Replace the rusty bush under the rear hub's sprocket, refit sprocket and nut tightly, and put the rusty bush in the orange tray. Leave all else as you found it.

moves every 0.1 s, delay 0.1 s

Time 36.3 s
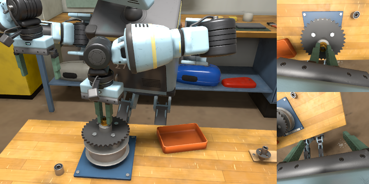C530 R420583421500600500403500523110e365553469 L474605391500600499402500522018e551544401

L500498500502447500500
L500497500501447500500
L500497500501447500500
L500497500501448500500e498487506
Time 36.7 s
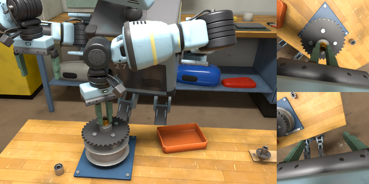C530 R420583421500600500403500522110e365553469 L474605391501600499417500445018e550540402

L500497500501447501500
L501497500501452500500
L501497500501472501500
L500497500501491501500
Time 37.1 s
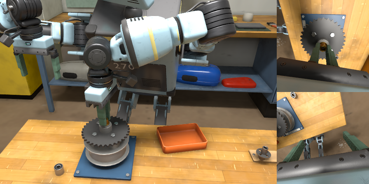C530 R420583421500600500403500523110e365553469 L474605391501600499479499402018e548535405

hold
hold
L500500500500500500500
hold
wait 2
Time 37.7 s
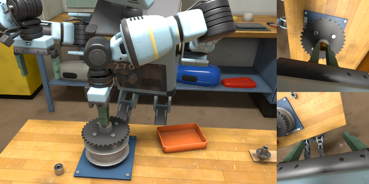C530 R420583421500600500403500522110e365553469 L474605391500600499488499401018e548534405

L500500500500500500512
hold
hold
hold
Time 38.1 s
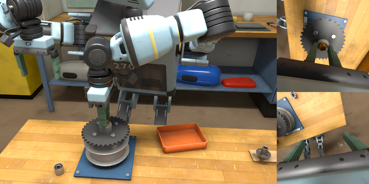C530 R420583421500600500403500522110e365553469 L474605391500600499488499401030e548534405

L500500501500503500500
L500499501501521501500
L501498500501542501500
L501499499500552501500
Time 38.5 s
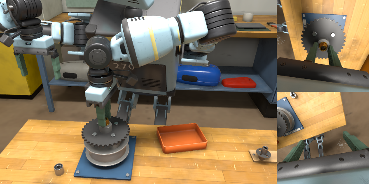C530 R420583421500600500403500522110e365553469 L474604391500600500465500406030e549535405

L500500500500553500500
L500500500500554500500
L500500500500554501500
L500500500500554501500e501507497
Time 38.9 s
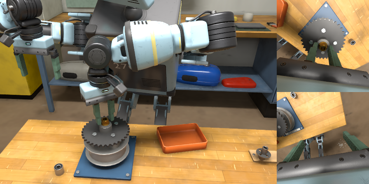C530 R420583421500600500403500523110e365553469 L474604391500600500408500461030e550541402

L500500500499554501500
L500501500499554501500
L500501500500554500500
L500500500500554500500
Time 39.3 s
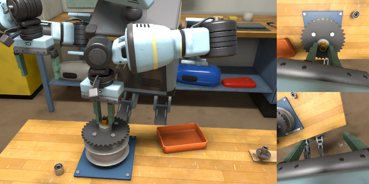C530 R420583421500600500403500522110e365553469 L474604391500600500409500541030e551545400

L499500499500554501500
L500500500500554501500
L500500500499554501500e500506498
L500501500499553500500
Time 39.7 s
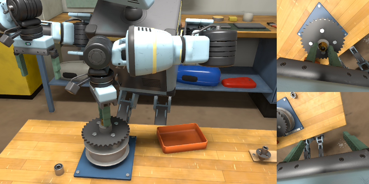C530 R420583421500600500403500522110e365553469 L474604391500600500468500595030e551550399

L500500500500554500500
L500501500500554500500
L500500499500553501500
L500500500500554500500e499505499
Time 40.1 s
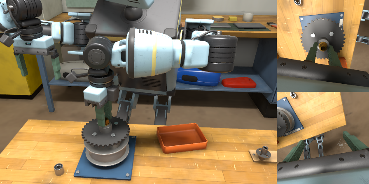C530 R420583421500600500403500522110e365553469 L474605391500600500547500588030e551553398

L500500500500554500500
L500500500500554500500
L500501500500554501500
L500501500500554501500e499504499
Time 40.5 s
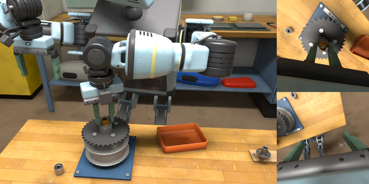C530 R420583421500600500403500523110e365553469 L474605391500600500597500525030e551556397

L500500500499554500500
L500500500499554500500
L500501500500554500500
L500501500500554500500
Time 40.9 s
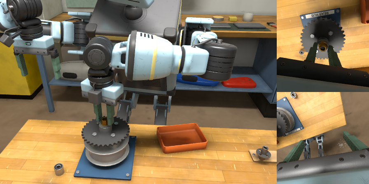C530 R420583421500600500403500522110e365552470 L474605391500600500578500437030e551559397

L500500500500551500500
L500500500500533500500
L500500500500512500500
hold
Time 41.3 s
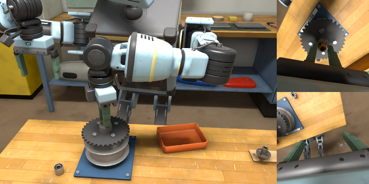C530 R420583421500600500403500522110e365552470 L474605391500600500538500408030e551561397

L500500500500500500470
hold
hold
hold
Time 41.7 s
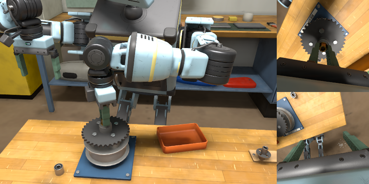C530 R420583421500600500403500523110e365552470 L474605391500600500538500407021e551561397

L500500499500497500500
L500500499500479500500e500494500
L500500499500458500500
L500500499500448500500
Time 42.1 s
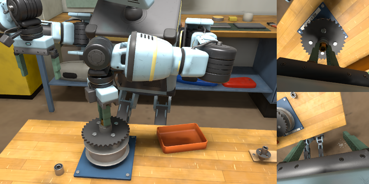C530 R420583421500600500403500522110e365553469 L474605391500600500557500418021e551560397

L500499499500446499500
L500499500500445499500
L500499500501445499500
L500499500501446499500e500491502
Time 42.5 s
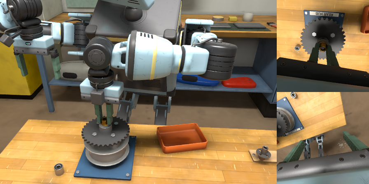C530 R420583421500600500403500523110e365553469 L474605391500600499599500486021e551558397

L500499500501446499500
L500499500501446499500
L500499500501446499500
L500499500501446499500
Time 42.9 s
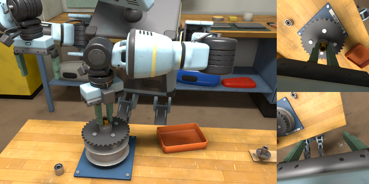C530 R420583421500600500403500522110e365553469 L474605391500600499578501563021e551555398

L500498500501446500500
L500498500501446500500
L500498500501446500500e498490502
L500498500502446500500
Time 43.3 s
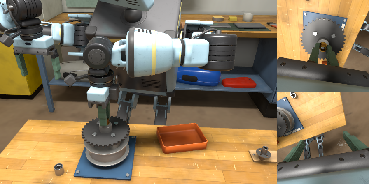C530 R420583421500600500403500523110e365553469 L474605391500600499506501600021e551553398

L500498500502447500500
L500498500502447500500
L500498500501446500500e501491503
L500498500501446500500
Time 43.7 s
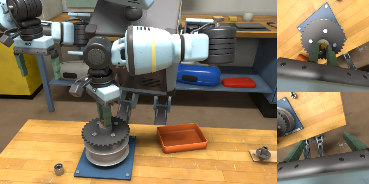C530 R420583421500600500403500523110e365553469 L474605391500600499424501565021e551548400

L500498500501447500500
L500497500501446501500e500488504
L500497500501446501500
L500497500501447500500
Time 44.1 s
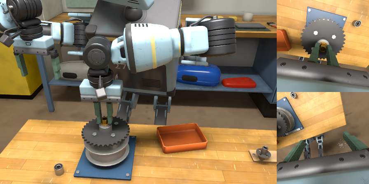C530 R420583421500600500403500523110e365553469 L474605391501600499400501498021e550544401

L500497500501447500500
L500497500501447500500
L500497500501447500500e499486506
L500497500500445500500
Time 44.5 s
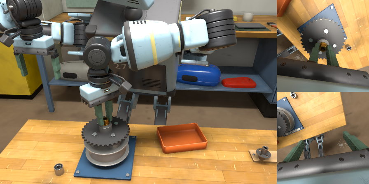C530 R420583421500600500403500522110e365553469 L474604391500600499433500426021e550540402

L500497500500448500500
L500497500500467500500
L500497500500488500500
hold
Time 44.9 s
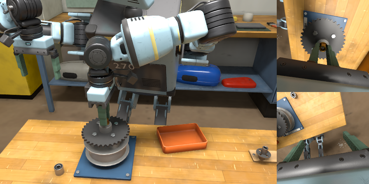C530 R420583421500600500403500522110e365553469 L474604391500600500487500401021e549535405

hold
L500500500
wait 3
L500500500500500500510
L500500500500500500509
hold
